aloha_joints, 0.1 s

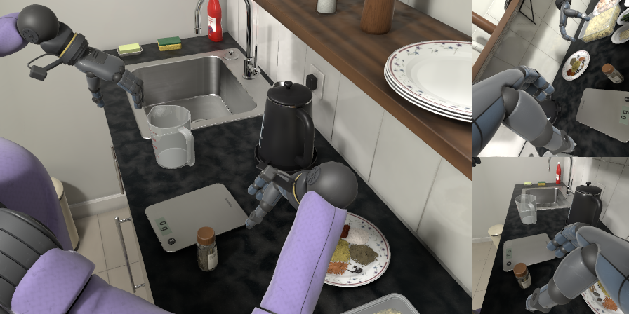R joints 14 54 17 100 94 -93 8, 406 -406 240, -23 57 -79, 96 28 -8, 72, tips 17 -3 106, 26 84 107, 7 84 107. L joints 89 13 -69 93 74 -66 2, 480 -71 340, 23 -7 -97, -28 95 -13, 70, tips 17 2 106, 26 -83 107, 7 -83 107. Torso joints 467. Camera -152 -634 810, 72 34 -61, 42 -91 -1
[1.554, 0.233, -1.207, 1.621, 1.295, -1.160, 0.035, 0.84, 0.017, 0.002, 0.106, 0.026, -0.083, 0.107, 0.007, -0.083, 0.107, 0.253, 0.935, 0.296, 1.740, 1.633, -1.615, 0.144, 0.87, 0.017, -0.003, 0.106, 0.026, 0.084, 0.107, 0.007, 0.084, 0.107, 0.467]

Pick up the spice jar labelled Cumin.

[1.498, 0.215, -1.194, 1.543, 1.426, -1.117, -0.323, 0.85, 0.017, 0.003, 0.106, 0.026, -0.083, 0.107, 0.007, -0.083, 0.107, 0.282, 0.849, 0.224, 1.599, 1.669, -1.602, 0.040, 0.87, 0.017, -0.004, 0.106, 0.026, 0.084, 0.107, 0.007, 0.084, 0.107, 0.467]
